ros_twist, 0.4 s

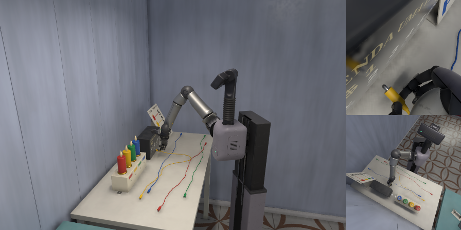R 401 -385 40, 42 26 -87, -39 -81 -43, 3, tips 17 27 90, 16 48 92, 5 38 53, -9 36 47. Base. Camera 625 1319 881, -18 -93 -31, -98 19 -1

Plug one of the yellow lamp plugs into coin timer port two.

twist: {linear: {x: 0.024, y: -0.011, z: 0.000}, angular: {x: 0.13, y: 0.07, z: 0.06}}
gripper: {position: 0.000}
thumb: {thumb_x: 0.000, thumb_y: 0.000, thumb_z: 0.000}
index: {index_x: 0.000, index_y: 0.000, index_z: 0.000}
middle: {middle_x: 0.000, middle_y: 0.000, middle_z: 0.000}
ring: {ring_x: 0.000, ring_y: 0.000, ring_z: 0.000}
cmd_vel: {linear: {x: 0.000, y: 0.000}, angular: {z: 0.000}}
